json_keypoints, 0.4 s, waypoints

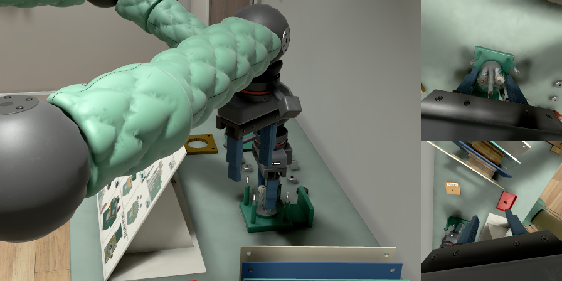R 789 -111 312, 0 0 -100, -77 -64 0, 58. L 874 199 61, 0 -1 -100, -8 100 -1, 60. Camera 647 -1041 845, 8 88 -46, 100 -7 2
{"right": {"points": [789.8, -111.6, 431.7, 819.4, -86.2, 311.6, 759.3, -136.6, 311.8]}, "left": {"points": [873.9, 199.8, 180.6, 871.0, 238.9, 60.4, 877.8, 159.4, 60.8]}}

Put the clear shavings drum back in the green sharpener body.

{"right": {"points": [789.5, -111.2, 432.0, 819.1, -85.8, 312.0, 759.1, -136.3, 312.1]}, "left": {"points": [872.5, 197.9, 180.4, 869.4, 234.6, 60.4, 875.7, 160.8, 60.4]}}
